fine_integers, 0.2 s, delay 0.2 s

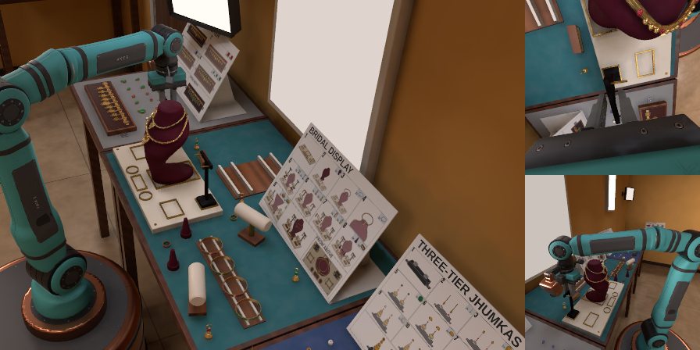R 402 354 172, 0 0 -100, -94 -34 0, 22. Camera 473 -1267 1125, 12 79 -60, 99 -11 6
40178,35381,17205,-25744,18005,88,2178

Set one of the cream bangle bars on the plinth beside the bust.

40230,35395,18941,-25744,18006,98,2178
